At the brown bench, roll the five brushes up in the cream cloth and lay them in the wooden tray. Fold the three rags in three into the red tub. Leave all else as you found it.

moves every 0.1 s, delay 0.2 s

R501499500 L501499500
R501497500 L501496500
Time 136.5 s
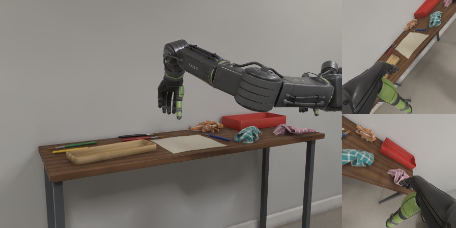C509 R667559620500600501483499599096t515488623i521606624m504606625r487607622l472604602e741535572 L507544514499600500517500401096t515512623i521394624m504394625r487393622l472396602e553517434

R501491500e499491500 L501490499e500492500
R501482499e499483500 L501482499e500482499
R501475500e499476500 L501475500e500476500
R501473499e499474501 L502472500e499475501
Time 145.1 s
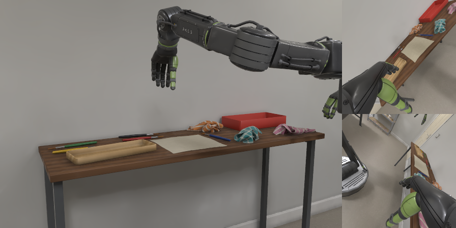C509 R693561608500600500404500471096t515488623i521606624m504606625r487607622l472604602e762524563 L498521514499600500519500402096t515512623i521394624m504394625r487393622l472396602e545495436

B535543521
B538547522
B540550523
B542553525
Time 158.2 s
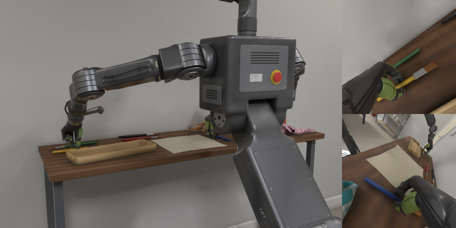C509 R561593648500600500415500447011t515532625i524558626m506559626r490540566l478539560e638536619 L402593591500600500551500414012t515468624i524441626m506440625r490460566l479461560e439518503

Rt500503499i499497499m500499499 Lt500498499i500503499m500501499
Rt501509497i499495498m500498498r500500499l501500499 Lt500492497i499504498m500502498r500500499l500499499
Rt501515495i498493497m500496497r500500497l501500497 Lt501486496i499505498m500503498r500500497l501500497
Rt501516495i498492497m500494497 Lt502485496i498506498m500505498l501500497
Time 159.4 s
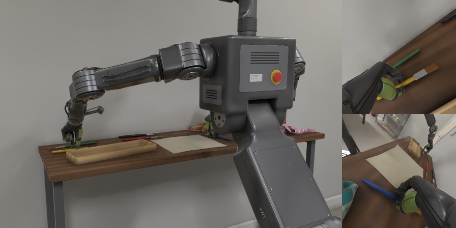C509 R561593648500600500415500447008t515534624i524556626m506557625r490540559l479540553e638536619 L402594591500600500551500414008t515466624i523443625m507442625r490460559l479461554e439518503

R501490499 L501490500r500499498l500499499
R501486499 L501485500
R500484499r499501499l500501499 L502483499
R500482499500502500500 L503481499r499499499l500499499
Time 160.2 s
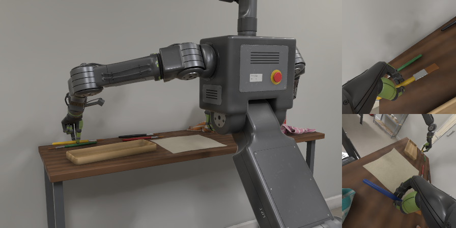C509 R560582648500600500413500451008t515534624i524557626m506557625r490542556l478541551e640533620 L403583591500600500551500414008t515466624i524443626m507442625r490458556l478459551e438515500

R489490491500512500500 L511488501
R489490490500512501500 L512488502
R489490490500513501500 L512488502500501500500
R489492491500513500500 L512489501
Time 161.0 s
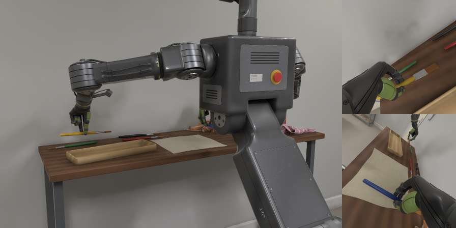C509 R550576640500600500401500486008t515534624i524557626m506557625r490543556l478541551e643532619 L413575592500600500549500413008t515466624i524443626m507442625r490458556l478459551e438512497

R492503493500513501500 L516499499
R492503493500513500500e498501500 L516498499
R491503492500513500500 L516498499500501500500
R492503493500513500500 L516499499
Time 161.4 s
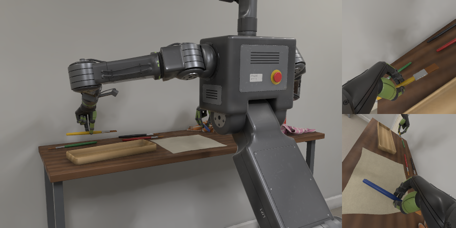C509 R546578638500600500400500506008t515534624i524557626m506557625r490543556l478541551e643533619 L419575592500600500549500413008t515466624i524443626m507442625r490458556l478459551e438512496

R492503493500513500500 L515499499
R492503492500513500500t503514495 L516498500
R492503492500513500500 L516497500
R492503493501513500500 L516498499500501500500t503487497r500499500l500499500
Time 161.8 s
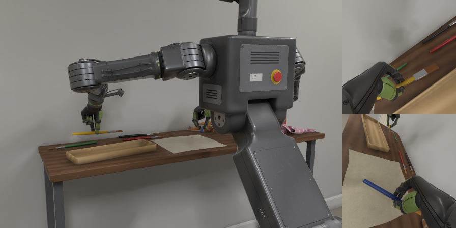C509 R542579635500600500403500525008t515534624i524557626m506557625r490543556l478541551e640536618 L425575592500600500548500412008t515466624i524443626m507442625r490458556l478459551e438512495

R492503493501514500500 L515498499
R491503492500513500500 L516499500
R492503493500513500500 L516499500
R492503493500513500500 L516498499500501500500
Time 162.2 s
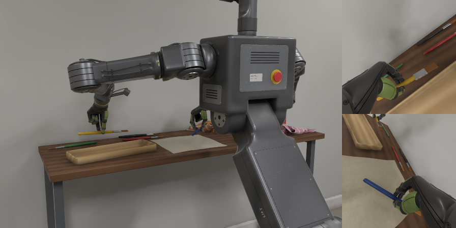C509 R537581632500600500410500544008t515534624i524557626m506557625r490543556l478541551e636541617 L432575592500600500547500412008t516466625i524443626m507442625r490457556l478458551e438512494

R492503493500513500500 L516498499
R492503493500513500500 L516498499
R492503493500513500500 L516498500
R492503493500513500500 L516498500500501500500
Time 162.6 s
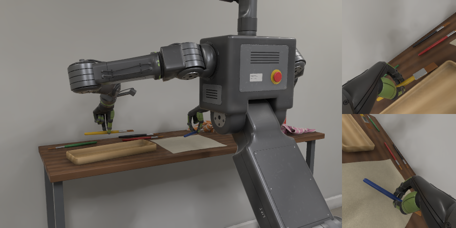C509 R533583629500600500421500561008t515534624i524557626m506557625r490543556l478541551e630545616 L438575591500600500547500412008t516466625i524443626m507442625r490457556l478458551e438513495

R492503493500513500500 L515499500
R492503493500513500500 L515498499
R492503493501512500500 L515498499e499497503
R493502494501511500500e482506497 L514498499e499498504
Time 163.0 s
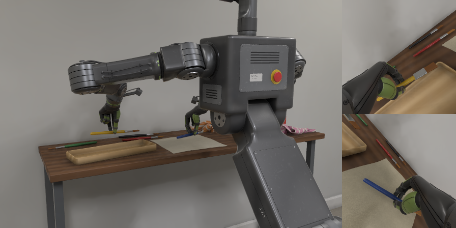C509 R529584626500600500434500575008t515534624i524557626m506557625r490543556l478541551e622550613 L445574591500600500546500411008t516466625i524443626m507442625r490457556l478458551e438513495

R494502494500510499500e483504498 L513498500500501501500
R495501495500509500500 L512499500
R495501496500508500500 L511499500
R496501496500507500500 L509498500
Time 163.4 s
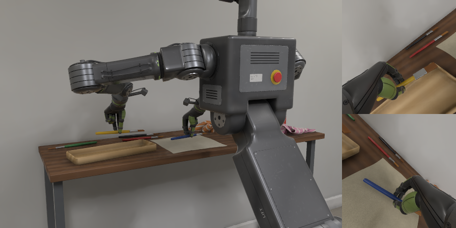C509 R526586624500600500447500585008t515534624i524557626m506557625r490543556l478541551e615553612 L450574591500600500545500411008t516466625i524443626m507442625r490457556l478458551e438513497

R497501497500505500500 L507498500
R498501497500504500500 L506498499
R499500498500503500500 L505499499
hold
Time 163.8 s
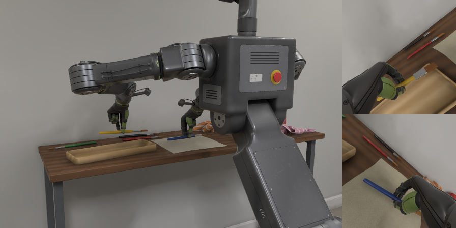C509 R524586623500600500454500589008t515534624i524557626m506557625r490543556l478541551e611554610 L453574591500600500545500411008t516466625i524443626m507442625r490457556l478458551e438513497

hold
hold
R501501500 Lt501487495m499505498
R501503500
R502505499
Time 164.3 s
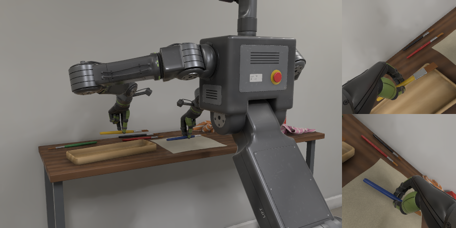C509 R524587622500600500455500589008t515534624i524557626m506557625r490543556l478541551e610555610 L453574591500600500545500411008t516466625i524443626m507442625r490457556l478458551e438514497

R502505499
R501505500
R501504500
R501504499
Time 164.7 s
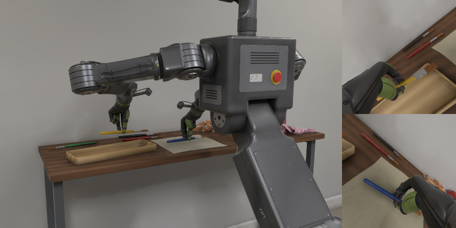C509 R524589622500600500455500589008t515534624i524557626m506557625r490543556l478541551e611556609 L453574591500600500545500411008t515466624i524443626m506442625r490457556l478458551e438514497

R501504500
R501505500
R501505500
R501504499
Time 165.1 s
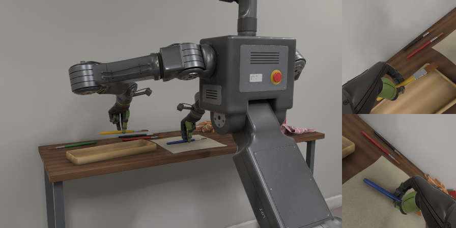C509 R524592622500600500455500589008t515534624i524557626m506557625r490543556l478541551e611556609 L453574591500600500545500411008t515466624i524443626m506442625r490457556l478458551e438514497

R501499499t501514496
hold
R501499500
hold
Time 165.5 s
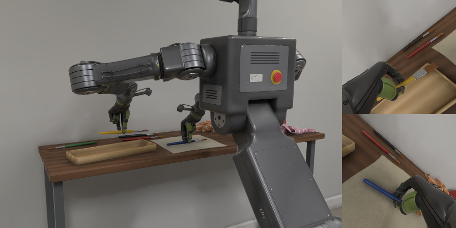C509 R524592622500600500455500589008t515534624i524556626m506557625r490543556l478541551e611557608 L453574591500600500545500411008t515466624i524443626m506442625r490457556l478458551e438514497

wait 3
Rt501511497i499495498m500497498r500500501l500500501
Rt501502499i500502499m500503500r500500504l501499503
Rt500495500i500509500m500508500r500499506l501498507
Rt500493500i500509500m500508500r500498508l500499504
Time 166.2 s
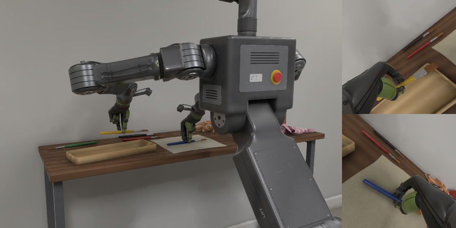C509 R524592622500600500455500589009t515534624i524557626m507558625r490543557l478541552e611557608 L453574591500600500545500411008t515466624i524443626m506442625r490457556l478458551e438514497

Rt500493500i500508500m500507500
Rt500496500i500503500m500503500r500498503l500500502 Lm500504499
Rt500499500r500500502
Rr500500501
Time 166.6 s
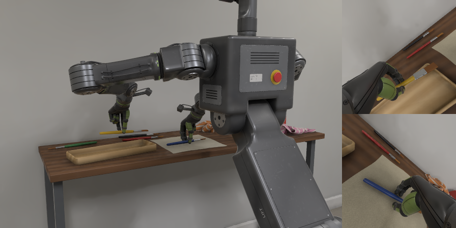C509 R524592622500600500455500589025t515527624i524567625m507567625r490541565l478540557e611557608 L453574591500600500545500411008t515466624i524443626m506442625r490457556l478458551e438514497

Rl500500501
hold
hold
R501494499 L502499500
R501489499l501499501 L503498500t502488496m499506497
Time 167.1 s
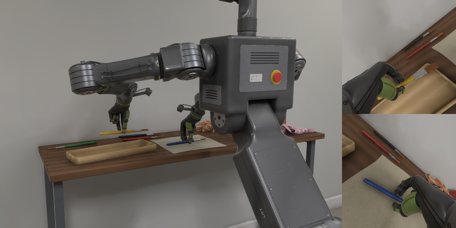C509 R524592622500600500455500589025t515527624i524566626m507567625r490541566l478540559e611557608 L453574591500600500545500411008t515466624i524443626m506441626r490457556l478458551e438514497

R501484500 L505498500
R503480500 L506498501
R505476500 L509499503
R510475502 L514499504m500504498
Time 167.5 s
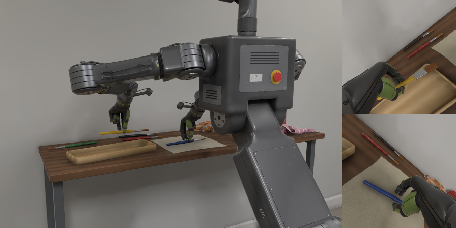C509 R524587622500600500455500589025t515527624i524566626m507567625r490541566l479539560e611555610 L454574591500600500545500411008t515466624i524443626m506442625r490457556l478458551e438514498

R519478504501499500500 L522500506
R528482506501498500500 L528500509
R533485506500497500500e531490507 L532501511
R535486507e534489506 L533501511
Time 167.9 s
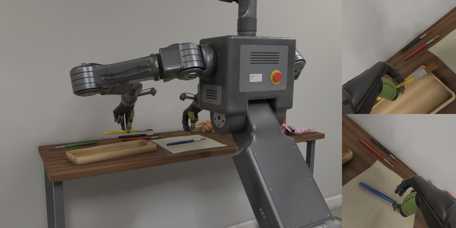C509 R530578623500600501454499589025t515527624i524566626m507567625r490540566l479539560e616552612 L461574594500600500545500411008t515466624i524443626m506442625r490457556l478458551e439517504

R535486507500498500500e535489504 L533502511
R534487507500497500500 L532502511
R534487507 L533501511
R534487507499498500500 L533501511
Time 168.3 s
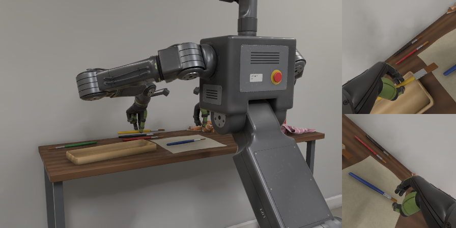C509 R545572627500600501451499587025t515527624i524566626m507567625r490540566l479539560e632547614 L475575599500600500545500411008t515466624i524443626m506442625r490457556l478458551e441522515

R534488507499497500500 L533502511e510508530
R534490507 L533504512
R533493507500498500500 L533505513
R532496507500498500500 L533507513
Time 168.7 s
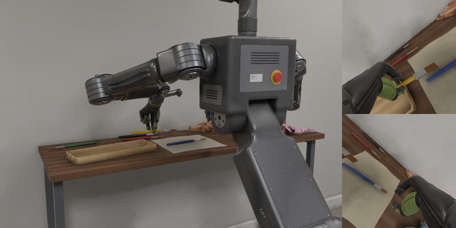C509 R559567630500600501448499585025t515527624i524566626m507567625r490540566l479539560e648541612 L489577603500600500545500411008t515466624i524443626m506442625r490457556l478458551e446526529

R531497508500498500500 L533506513
R531497508500498500500 L534507513
R531496507500498500500 L533507514e522509529
R530496507500498500500 L532507513e523507527
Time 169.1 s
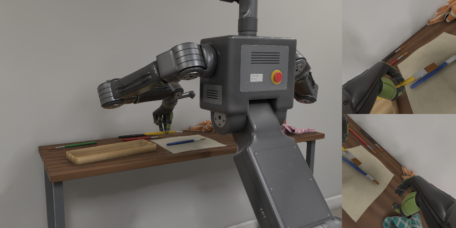C509 R573566633500600500445499584025t515527624i524566626m507567625r490540566l479539560e664531606 L503580609500600500545500411008t515466624i524443626m506442625r490457556l478458551e454532541

R529497507500498500500 L531506513e523507524
R527497506500498500500 L529506511
R523497504500498500500 L524505509
R518497504 L519504508
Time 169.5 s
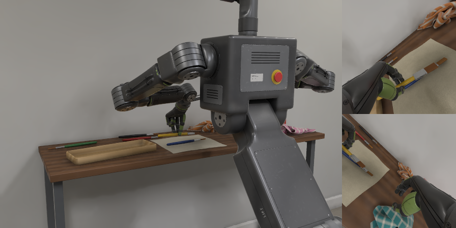C509 R586565637500600500443500582025t515527624i524566626m507567625r490540566l479539560e677517599 L517583616499600500545500411008t515466624i524443626m506442625r490457556l478458551e465535552

R513498503500499500500 L514502506
R509498502 L510501503500500499500
R505498500 L505501501
hold
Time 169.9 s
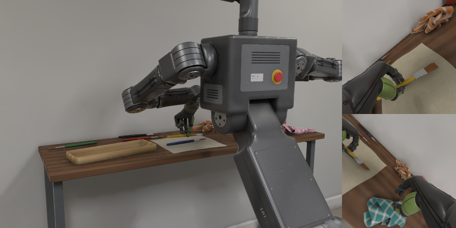C509 R594564639500600500441500581025t515527624i524566626m507567625r490540566l479539560e681509594 L525585619499600500545500411008t515466624i524443626m506442625r490457556l478458551e471537556

hold
hold
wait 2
R499499498 L498499498
hold
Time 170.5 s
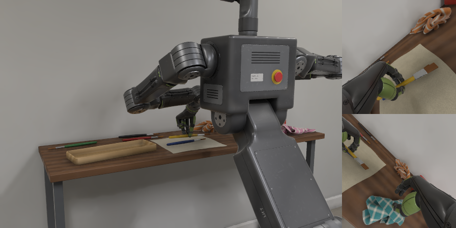C509 R594564639500600500441500581025t515527624i524566626m507567625r490540566l479539560e681508594 L526585619500600500545500411008t515466624i524443626m506442625r490457556l478458551e471538557

R499499498
hold
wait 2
L500502499
L500504498500499500500
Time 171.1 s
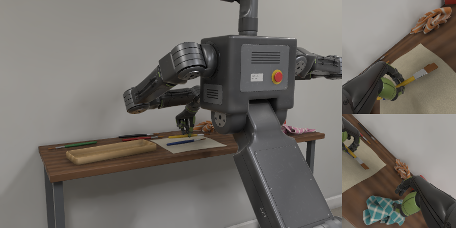C509 R594564639500600500441500581025t515527624i524566626m507567625r490540566l479539560e681508594 L526585619500600500545500411008t515466624i524443626m506442625r490457556l478458551e471538556

L500505498500498500500
L500504499500498500500
L499505499500498500500
L499505499500498500500
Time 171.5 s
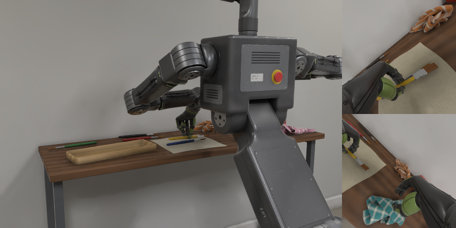C509 R594564639500600500441500581025t515527624i524566626m507567625r490540566l479539560e681508594 L526588619500600500547500412008t515466624i524443626m506442625r490457556l478458551e472539556

L500504498500498500500
L500502498t501489497i499508497
hold
hold
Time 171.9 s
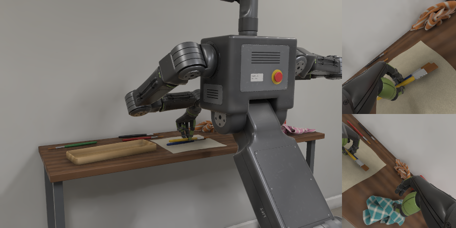C509 R594564639500600500441500581025t515527624i524566626m507567625r490540566l479539560e681508594 L526590619500600500549500413008t515466624i524443626m506442625r490457556l478458551e472540556

L499499499t502490497i499506498m500504499
Lt501496499i499502499m500502500
Lt500501500i500499500m500499500
Lt500503500i500497500m500497500
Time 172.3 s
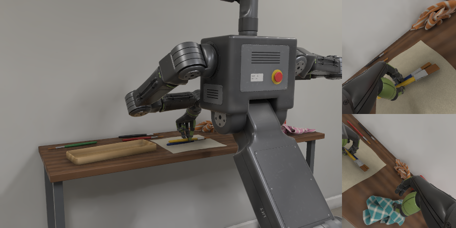C509 R594564639500600500441500581025t515527624i524566626m507567625r490540566l479539560e681508594 L526590619500600500549500413008t515466624i524444626m506442626r490457556l478458551e472540556

Lt500504500i500495500m500495500
Lt500505500i500491500m500494500r500502503l501502502
Lt500503500i499493500r500503504l500501503
Lr500502506l501502505
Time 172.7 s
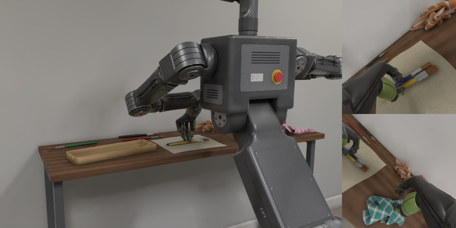C509 R594564639500600500441500581025t515527624i524566626m507567625r490540566l479539560e681508594 L526590619500600500549500413018t515471624i524438626m506437626r490458557l478459552e472540556

Li500499500l500500504
hold
Lr500500502l500500502
Lr500500502
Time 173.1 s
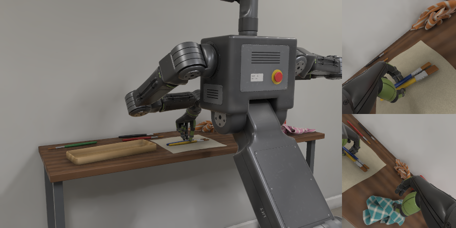C509 R594564639500600500441500581025t515527624i524566626m507567625r490540566l479539560e681508594 L526590619500600500549500413022t515472624i524434626m506435625r490460563l478460557e472540556

Lr500500502
Lt500503500i500498500m500497500r500500502l501500501
L500495499r500500502
L500490499t500502500l501500501e499494504
L498484500e497491505
L495481500l500501501e495490503
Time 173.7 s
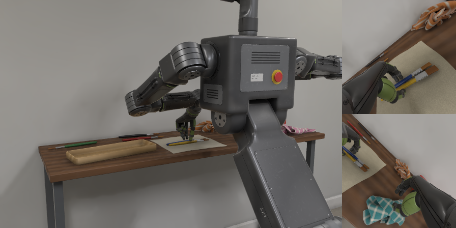C509 R594564639500600500441500581025t515527624i524566626m507567625r490540566l479539560e681508594 L526588619500600500549500413027t515475624i524432626m506432625r490460566l479460559e472539557

L487482503
L478486507
L471491510500501500500
L466495511
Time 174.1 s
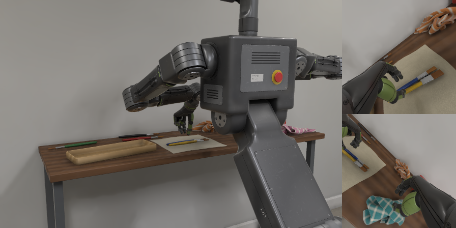C509 R594564639500600500441500581025t515527624i524566626m507567625r490540566l479539560e681508594 L521581621500600500549500413027t515475624i524432626m506432625r490460566l478461560e468535556

L464496511501501500500
L465495511501501500500
L465496511e486490490
L465496511500501500500e487489491
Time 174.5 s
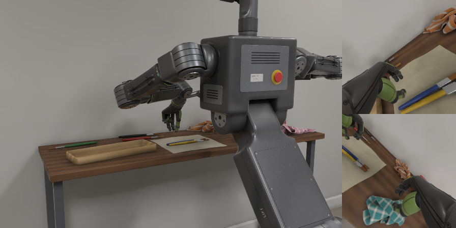C509 R594564639500600500441500581025t515527624i524566626m507567625r490540566l479539560e681508594 L506580626500600500547500412027t515475624i524432626m506432625r490460566l478461560e461532551

L465496511500502500500e489491491
L465496512e490493491
L466498511501501500500e492494493
L466500511
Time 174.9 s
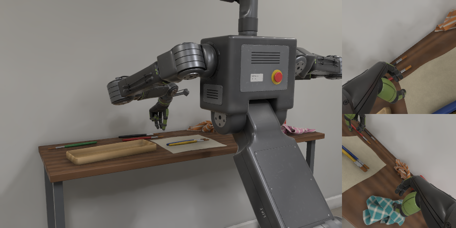C509 R594564639500600500441500581025t515527624i524566626m507567625r490540566l479539560e681508594 L491578632500600500546500411027t515475624i524432626m506432625r490460566l478461560e456527547

L468506512
L471513512500501500500
L476516510
L480515508
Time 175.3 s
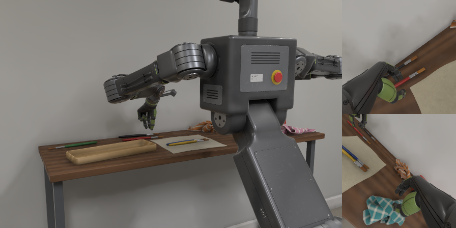C509 R594564639500600500441500581025t515527624i524566626m507567625r490540566l479539560e682508594 L477582638500600500545500411027t515475624i524432626m506432625r490460566l478461560e455527546

L485512506
L489508504
L494504501
hold
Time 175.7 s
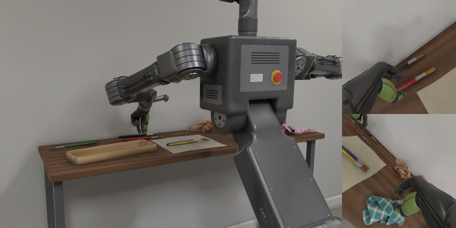C509 R594564639500600500441500581025t515527624i524566626m507567625r490540566l479539560e682508594 L470587641499600500544500410027t515475624i524432626m506432625r490460566l478461560e456529547

hold
hold
L500500499
L500502499
L500504499
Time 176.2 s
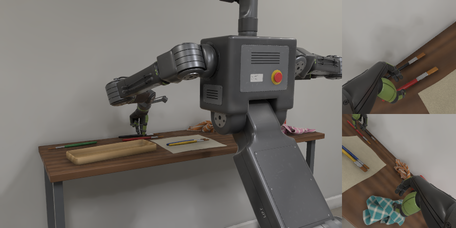C509 R594564639500600500441500581025t515527624i524566626m507567625r490540566l479539560e682508594 L470588641499600500544500410027t515475624i524432626m506432625r490460566l478461560e456529547

L500505499
L500505499
L500505499
L500505499501501499500
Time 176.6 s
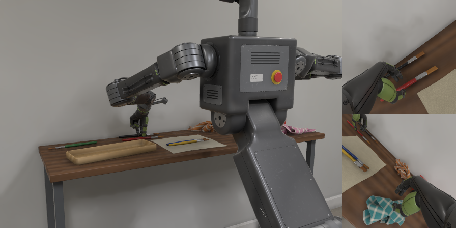C509 R594564639500600500441500581025t515527624i524566626m507567625r490540566l479539560e682508594 L470590641499600500544500410027t515475624i524432626m506432625r490460566l478461560e457530547

L500505499
L499504498500500500500
L500504499
L500505499
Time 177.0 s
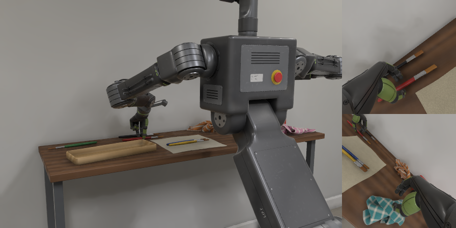C509 R594564639500600500441500581025t515527624i524566626m507567625r490540566l479539560e682508594 L470593641500600500544500410027t515475624i524432626m506432625r490460566l478461560e457531546

L500505499
L500499498i500499500
hold
L499499499
